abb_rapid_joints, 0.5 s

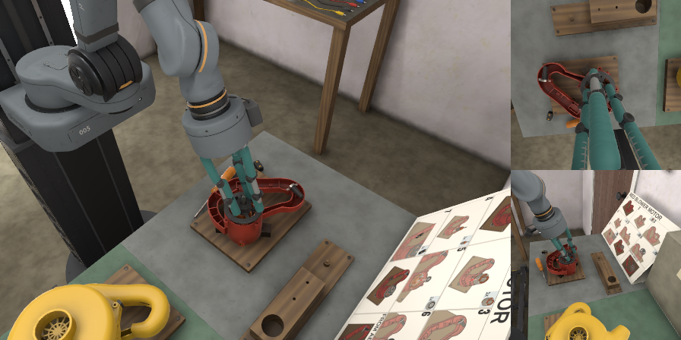R joints -14 11 5 137 1 22 -46, 539 64 115, 32 5 -94, 58 -80 15, 35. Torso joints 746. Camera 825 -267 670, -43 53 -73, 77 64 2
MoveAbsJ [-13.7,11.0,5.0,137.2,1.4,21.8,-45.9], vmax, fine, tool0;
g_MoveTo 35.3;
Set_torso [745.8];

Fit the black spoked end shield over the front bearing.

MoveAbsJ [-13.5,10.8,6.1,137.9,2.4,19.8,-45.8], vmax, fine, tool0;
g_MoveTo 45.5;
